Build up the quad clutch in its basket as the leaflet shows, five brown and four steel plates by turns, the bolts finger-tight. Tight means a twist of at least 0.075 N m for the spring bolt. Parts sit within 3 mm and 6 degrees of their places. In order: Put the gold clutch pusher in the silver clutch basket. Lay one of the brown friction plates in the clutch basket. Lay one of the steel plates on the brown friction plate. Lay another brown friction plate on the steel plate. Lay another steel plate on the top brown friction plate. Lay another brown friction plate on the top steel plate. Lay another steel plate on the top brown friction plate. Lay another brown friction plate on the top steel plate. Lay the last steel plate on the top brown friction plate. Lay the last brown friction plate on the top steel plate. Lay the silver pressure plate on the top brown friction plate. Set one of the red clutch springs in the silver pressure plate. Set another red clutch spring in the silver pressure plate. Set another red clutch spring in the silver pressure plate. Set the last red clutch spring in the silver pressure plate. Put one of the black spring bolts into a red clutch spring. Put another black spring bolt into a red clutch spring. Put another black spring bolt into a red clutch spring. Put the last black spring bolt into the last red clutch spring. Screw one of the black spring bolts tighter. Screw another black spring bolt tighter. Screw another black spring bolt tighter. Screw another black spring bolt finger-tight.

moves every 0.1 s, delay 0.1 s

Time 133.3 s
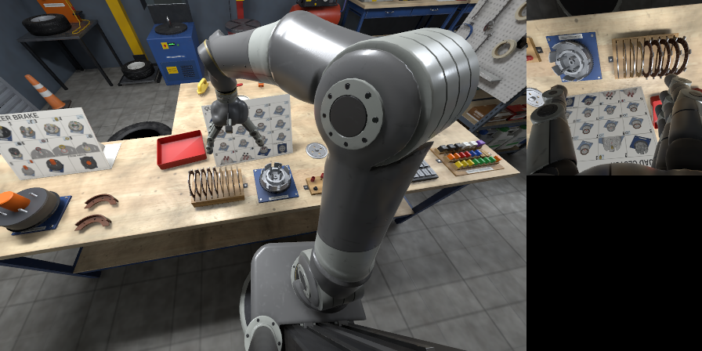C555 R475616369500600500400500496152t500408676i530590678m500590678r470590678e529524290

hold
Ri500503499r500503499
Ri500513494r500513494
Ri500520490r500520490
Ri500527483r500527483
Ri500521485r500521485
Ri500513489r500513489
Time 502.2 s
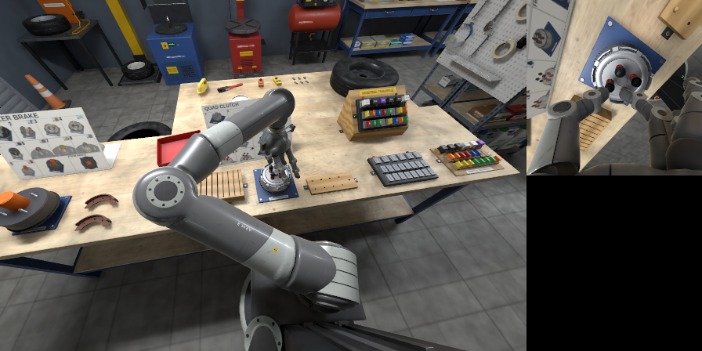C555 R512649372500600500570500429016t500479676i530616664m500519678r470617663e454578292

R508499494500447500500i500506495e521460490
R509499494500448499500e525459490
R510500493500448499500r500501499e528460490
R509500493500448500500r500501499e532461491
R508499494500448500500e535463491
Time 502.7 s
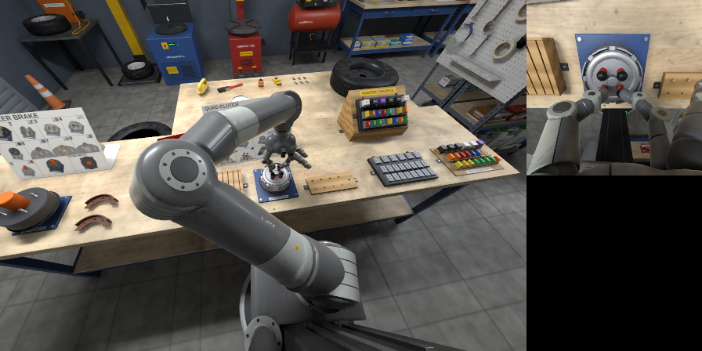C555 R517649369500600500595501532017t500479676i530624657m500519678r470624657e471551286

R508499495501448500500e537465492
R507500495501448500500
R505500496500449499500
R504500497500449499500
R502500498500448500500
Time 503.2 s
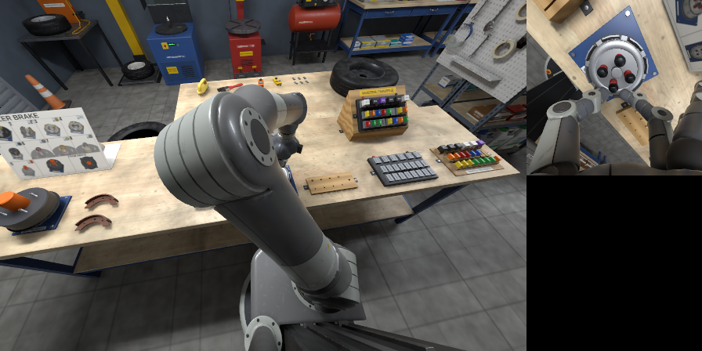C555 R520649366500600500524500597017t500479676i530624657m500519678r470625657e494533283

R501499499500448500500e536483499
R500499500500448500500
R499500500500448500500
R500500500500449500500e525492500
R500500499500449500500
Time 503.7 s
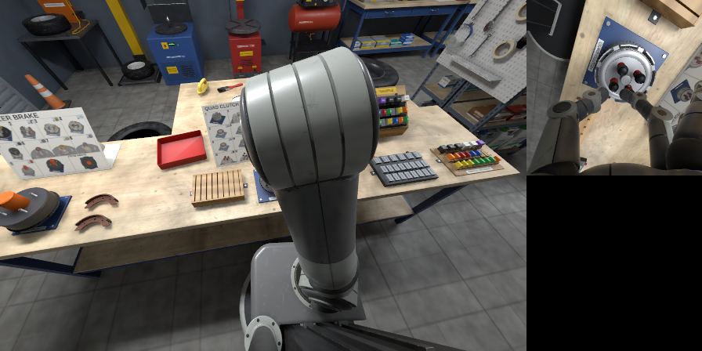C555 R520649366499600500438500578017t500479676i530624657m500519678r470625657e510527284

R499500499500448500500
R500500500501448500500e514496500
R501500500501448500500
R500500499500449499500
R500499500500452500500
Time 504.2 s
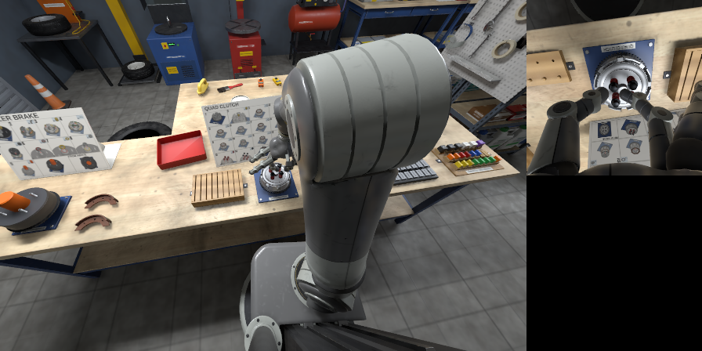C555 R520649366500600500402500480017t500479676i530624657m500519678r470625657e521524284

R500499500500460500500
R500500500500470500500
R500500500500483500500
R500500500
hold
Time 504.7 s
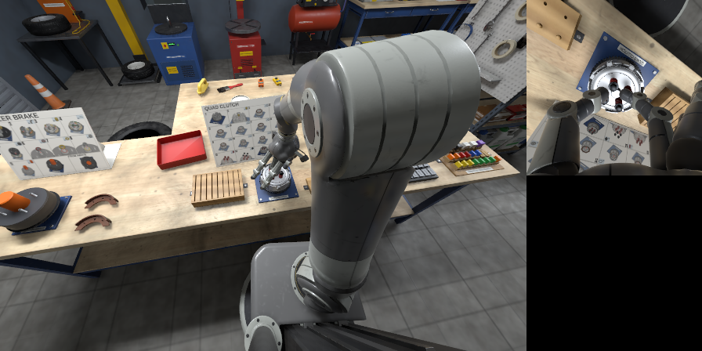C555 R520649366500600500422500437017t500479676i530624657m500519678r470625657e523524284

hold
R500507500500498500500
R500514501500496500500e487504508
R500514501e487504508
R500509500t500504500m500496500e494503505
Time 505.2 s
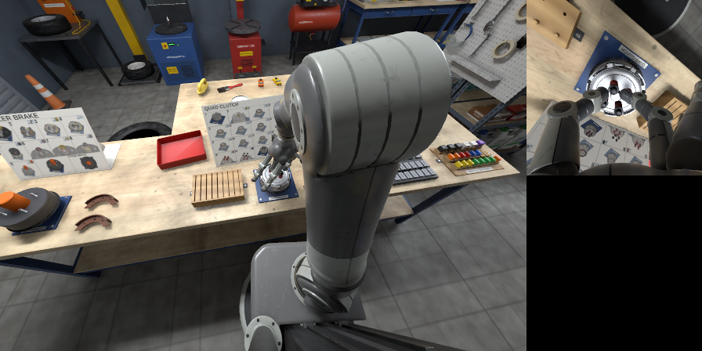C555 R520653366500600500424500435017t500479676i530624657m500519678r470625657e519525287

Rt500505500m500495500e498501502
R501501500t500505500m500495500
Rt500501500m500498500
Rt500506497i500498502m500489495r500497502
Rt500513494i500493506m500479490r500493506
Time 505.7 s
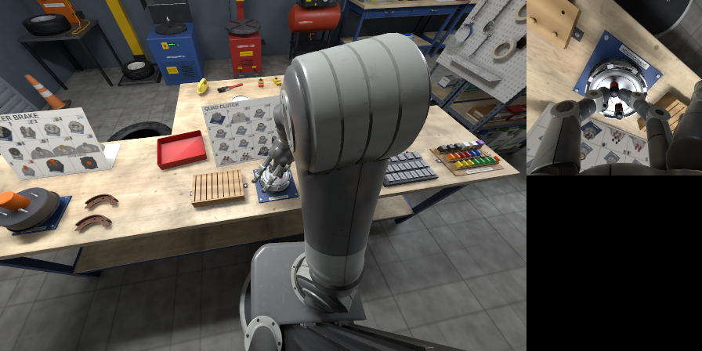C555 R520654366500600500424500435011t500482676i530624657m500516679r470624657e519525287

R499500500500502499500t500518491m500471485r500493506
R500500500500512499500i500492506m500473487r500492506
R500500500500524500500t500518492i500492506m500476489r500492506
R500500500500537500500i500492506r500492506
R500500500500547500500i500492505r500492505
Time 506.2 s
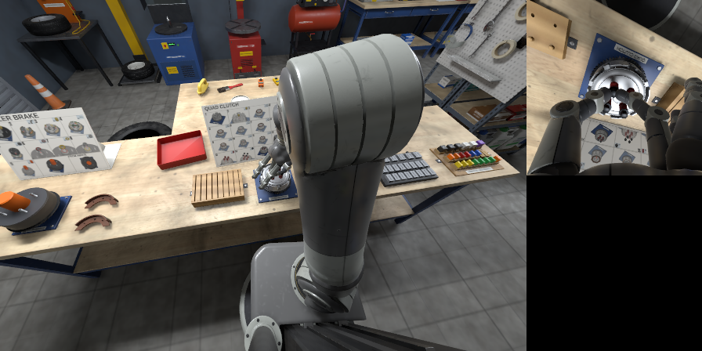C555 R520654366500600500410500457005t500483675i530614666m500512677r470613666e518525287

R500501501500552500500i500492505m500476488r500492505e485504499
R500501501500553500500i500492505r500492505
R500501501500554500500i500492505m500475488r500492505e479506499
R500501501500554500500
R500501500500554500500e472510499
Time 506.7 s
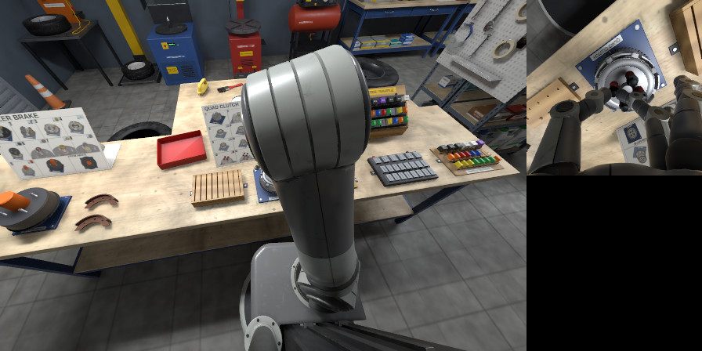C555 R520654366500600500415500553006t500483675i530601674m500513677r470601674e509527287

R501502500500554500500
R501502500500554499500e465516500
R501501500500555499500
R501502500500555500500e460523501
R501502500500554500500
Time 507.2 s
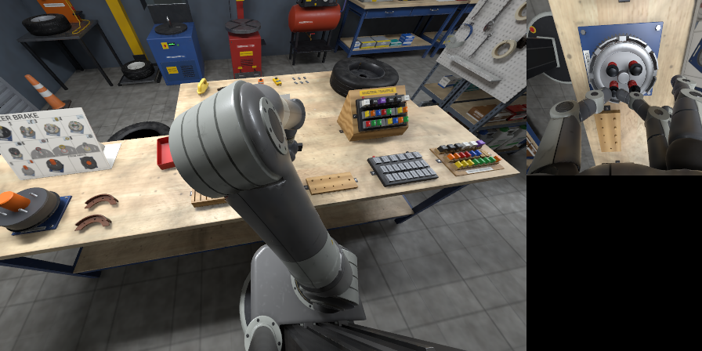C555 R520654366501600500504500600006t500484675i530599675m500513677r470599675e492535286

R501502500500554500500
R501502500500554500500e460534504
R501502500500554500500
R500502500500553500500
R501502500500546500500
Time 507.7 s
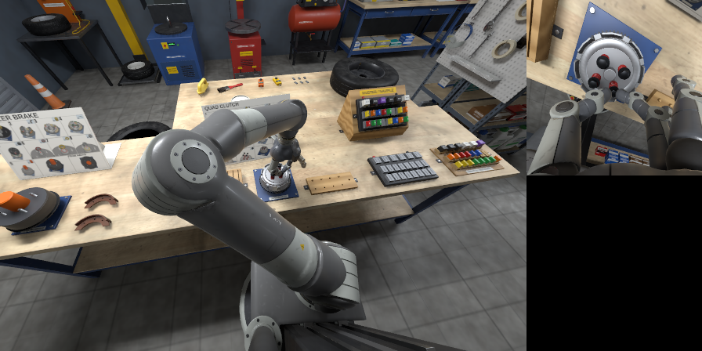C555 R521654366500600500588500547006t500484675i530599675m500513677r470599675e471551288

R501502500500537500500
R500502500500531500500
R500502500500528500500
R500502500500525500500e487522506
R500502500500523500500
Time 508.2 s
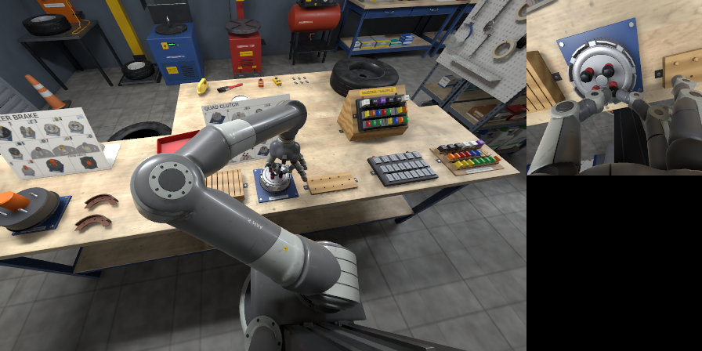C555 R520654366500600500599500483006t500484675i530599675m500513677r470599675e460565290

R501502500500521500500
R501503499499519500500
R500504499499515500500t500513494i500501499m500478489r500500499
R499506500499510501500t500505498i500502498m500486493r500502499
R499506500499505500500m500486494r500502499
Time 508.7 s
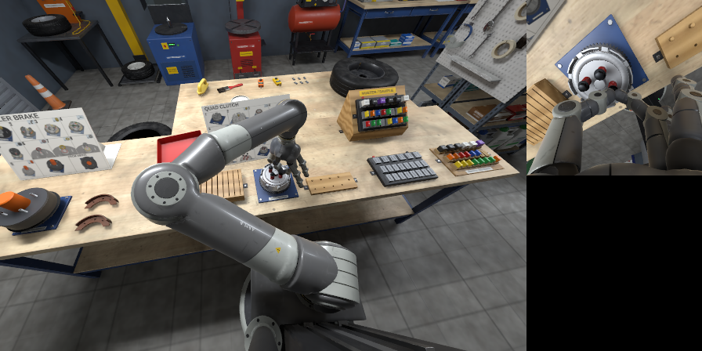C555 R521653366501600500587500451000t500491672i530599675m500509675r470598675e456574292

R499506500500502500500i500501499r500501499
Rt500501500i500506497m500491496r500505497
Rt500494502i500515491m500501500r500514491
Rt500489504i500519487m500510503r500516490
Rt500487504i500515489m500511503r500516489
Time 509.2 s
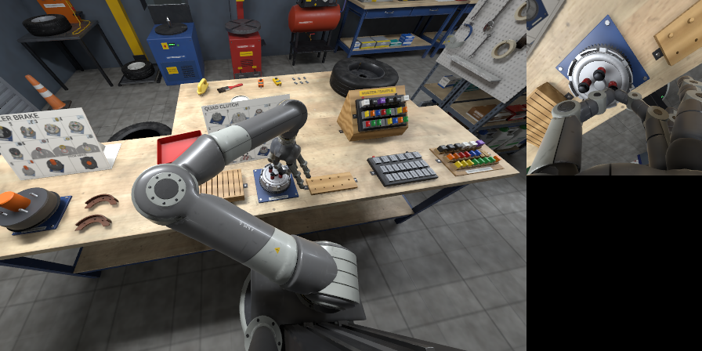C555 R521653366500600501585500448000t500490672i530611668m500510675r470609669e455575292

R499506500t500486505i500511491m500510503r500513490
R500504500t500488504m500504501
R501495499t500495502
R501488499499498500500t500501500
R500487501500489500500
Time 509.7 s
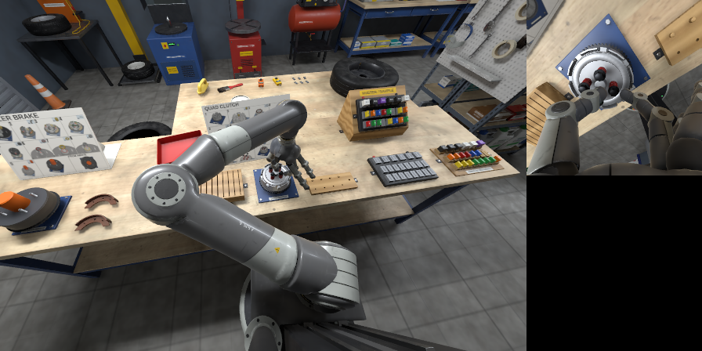C555 R521653366500600500585500448021t500475677i530624657m500520678r470624658e455575292

R500489502500478500500
R500494503500464500500
R500498505500452500500e523465495
R499500506500447500500e527464496
R499500507500446500500e530465496
